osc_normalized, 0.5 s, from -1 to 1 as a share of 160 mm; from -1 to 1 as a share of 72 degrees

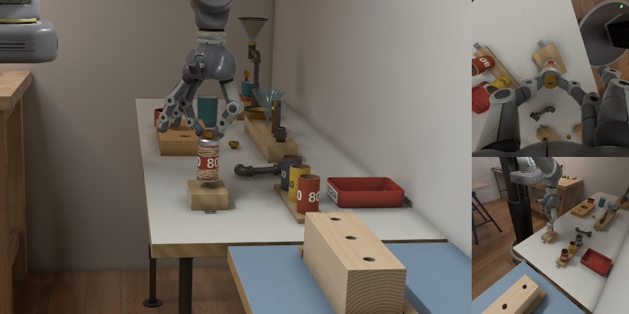R 466 -262 991, 0 0 -100, -78 62 0, 24, tips 0 -25 175, 30 94 176, 0 23 178, -30 94 176. Camera 56 -1859 1330, 28 93 -24, 96 -28 3

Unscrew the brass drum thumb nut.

[0.002, -0.004, 0.004, -0.001, 0.000, -0.618, 0.49, 0.000, -0.071, 0.008, 0.000, 0.093, -0.043, 0.000, 0.085, 0.005, 0.000, 0.093, -0.043]
